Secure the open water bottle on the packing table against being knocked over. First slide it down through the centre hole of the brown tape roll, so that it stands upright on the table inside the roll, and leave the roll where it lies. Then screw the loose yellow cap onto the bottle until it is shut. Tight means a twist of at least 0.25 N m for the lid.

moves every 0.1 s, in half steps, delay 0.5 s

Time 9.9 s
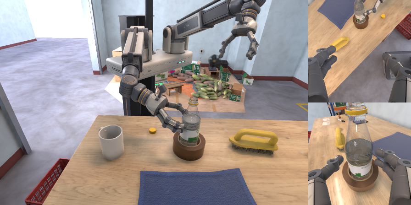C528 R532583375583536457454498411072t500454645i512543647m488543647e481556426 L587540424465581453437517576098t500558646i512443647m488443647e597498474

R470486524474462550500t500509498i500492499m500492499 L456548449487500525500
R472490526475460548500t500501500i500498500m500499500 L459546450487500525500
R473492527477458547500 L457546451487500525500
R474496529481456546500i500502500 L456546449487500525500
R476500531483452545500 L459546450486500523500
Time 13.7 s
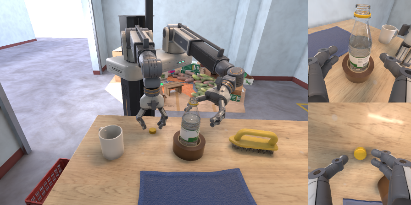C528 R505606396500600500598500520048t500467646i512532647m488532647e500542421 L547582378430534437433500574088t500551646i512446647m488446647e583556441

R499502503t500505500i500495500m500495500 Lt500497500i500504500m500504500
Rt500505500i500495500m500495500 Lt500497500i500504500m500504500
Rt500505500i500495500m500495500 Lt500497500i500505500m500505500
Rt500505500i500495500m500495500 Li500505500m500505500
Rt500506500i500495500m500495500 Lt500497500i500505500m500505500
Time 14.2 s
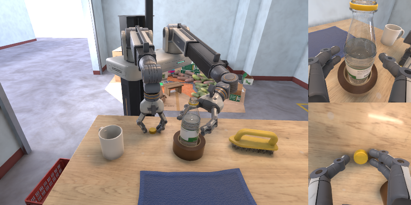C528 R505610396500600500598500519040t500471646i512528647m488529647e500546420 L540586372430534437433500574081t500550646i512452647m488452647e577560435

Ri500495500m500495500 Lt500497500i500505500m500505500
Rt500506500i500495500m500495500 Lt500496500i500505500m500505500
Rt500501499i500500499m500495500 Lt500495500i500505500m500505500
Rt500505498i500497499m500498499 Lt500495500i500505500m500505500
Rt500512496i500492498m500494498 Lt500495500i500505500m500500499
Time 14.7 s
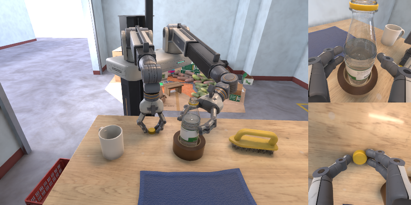C528 R505610396499600500598501519029t500475646i512520647m488523647e500546420 L540586372431534437433500574071t500546646i512458647m488458647e576560435

Rt500519493i500487496m500490496 Lt500499500i500501500m500501500
R503498501t500521492i500486495m500487495 Lt500493499i500505499m500506499
R504484501t500519493 Lt500486497i500511497m500513498
R510466497500496500500 Lt500481496i500516497m500516497
R513440494500478500500
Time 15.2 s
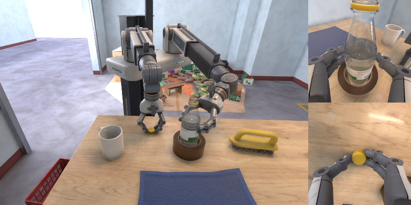C528 R505610396499600500598501519025t500476646i512518646m488518646e500546420 L540586372431534437433500574060t500540646i512464647m488463647e577560435

R518420490500460500500 Lt500480496i500516497m500516497
R521404487499446498500
R522396485499438498500
R522392485500436500500
R524392484500436500500
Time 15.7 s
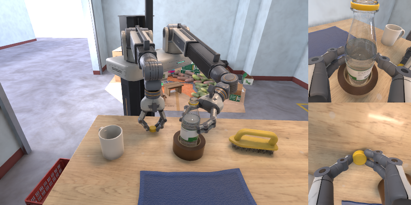C528 R506606395500600500598500522022t500479645i512517646m488518646e501544420 L540586372431534437433500574055t500537645i512466646m488466646e576560435

R528394483499436498500
R533396479499436498500
R543402472500436500500
R554410464500436500500
R566426458500438500500
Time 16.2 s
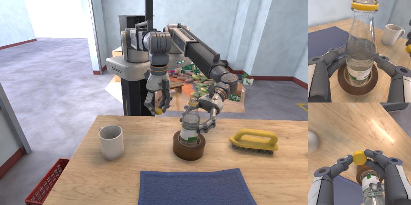C528 R512580391500600500574500567022t500479645i512517646m488518646e505524416 L540586372431534437433500574052t500536645i512467646m488467646e576560435

R573444452499438498500
R573466452499444498500
R566482458499454498500
R549494470500470500500
R534498481500486500500
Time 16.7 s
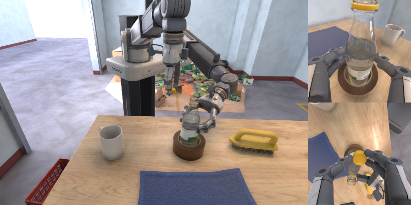C528 R523555383500600500525500597022t500479645i512517646m488518646e514503407 L540586372431534437433500574052t500536645i512468646m488467646e576560435

R514498491
R504496499497500499500
hold
R499496504
hold
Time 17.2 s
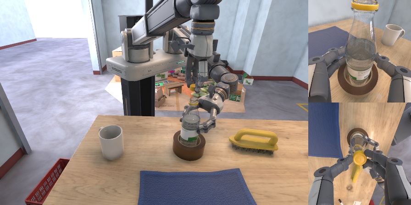C528 R539550372500600501485499599022t500479645i512517646m488518646e529495394 L540586372431534437433500574052t500536645i512468646m488467646e576560435

hold
R493510504t500524490i500481492m500482493
R487524506t500525489i500480491m500481492
R489530506t500525489i500479491m500480492
R495528504
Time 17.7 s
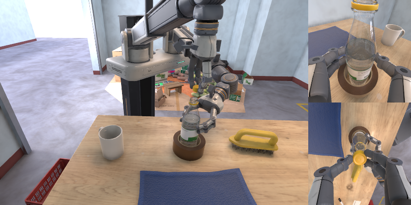C528 R540550371500600500485500599022t500479645i512517646m488518646e531496393 L540586372431534437433500574052t500536645i512468646m488467646e576560435

R497522503
R499514503
R499510504
R501510504
hold
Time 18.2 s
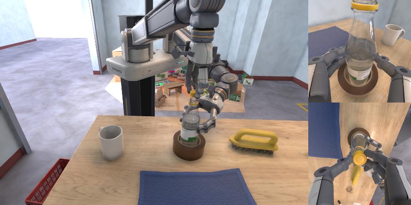C528 R539555371500600500485500599021t500479645i512517646m488518646e529499394 L540586372431534437433500574052t500536645i512468646m488467646e576560435

hold
R499500503500520500500
R499500503500542500500
R499502503500566500500
R501502502501584502500
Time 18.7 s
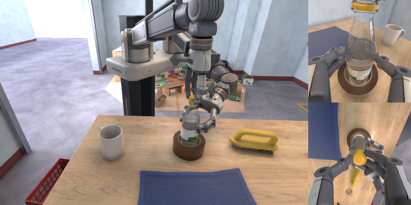C528 R539559371500600500485500599021t500479645i512517646m488518646e529504394 L540586372431534437433500574052t500536645i512468646m488467646e576560435

R501500502501600502500
R501500502500610500500
R501502502500614500500
R499502503501614502500
R499502503501614502500
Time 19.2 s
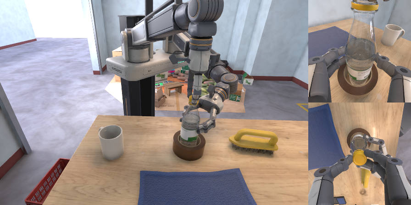C528 R538559371500600500527500596021t500479645i512517646m488518646e529504394 L540586372430534437433500574052t500536645i512468646m488467646e576560435

R501502502501616502500
R501502502500616500500
R499502503500616500500
R499502503501616502500
R498502501501616502500
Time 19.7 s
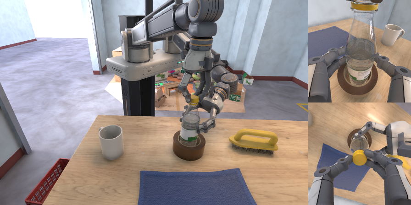C528 R539559371500600500592500539021t500479645i512517646m488518646e529504394 L540586372430534437433500574052t500536645i512468646m488467646e576560435

R498502501501614502500
R499502503500614500500
R499502503502616499500
R499502503503616501500
R499502503503616501500
